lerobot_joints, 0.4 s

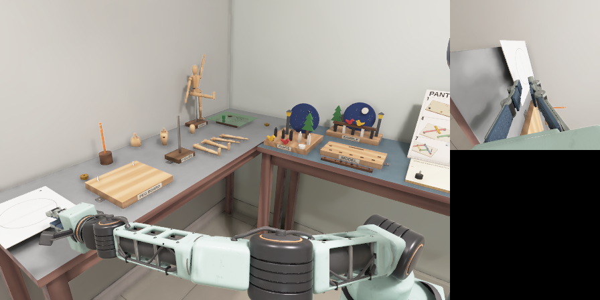R joints -67 68 -68 78 -15 4 -10, 800 276 965, 95 -13 -27, 27 -4 96, 19. Torso joints 220. Base. Camera 113 614 1438, 43 -81 -40, -88 -48 1
{"j1.pos": -67.3, "j2.pos": 68.2, "j3.pos": -68.4, "j4.pos": 78.3, "j5.pos": -15.3, "j6.pos": 4.2, "j7.pos": -10.2, "grip.pos": 14, "t1.pos": 220.3, "forward.pos": 0.0, "left.pos": 0.0, "turn_left.pos": 0.0}

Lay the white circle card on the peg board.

{"j1.pos": -63.9, "j2.pos": 74.5, "j3.pos": -68.4, "j4.pos": 73.5, "j5.pos": -13.1, "j6.pos": 3.3, "j7.pos": -7.6, "grip.pos": 14, "t1.pos": 220.3, "forward.pos": 0.2, "left.pos": -0.2, "turn_left.pos": 0.0}
